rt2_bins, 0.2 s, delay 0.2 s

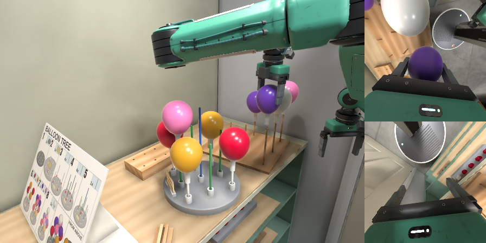R 202 -100 122, 0 0 -100, 50 87 0, 110. L 397 56 308, -1 1 -100, -99 14 1, 82. Base. Camera -136 722 569, 80 -45 -39, -51 -86 -5

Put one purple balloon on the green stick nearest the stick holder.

0 128 128 128 128 128 128 0 140 156 143 128 128 141 74 128 128 128
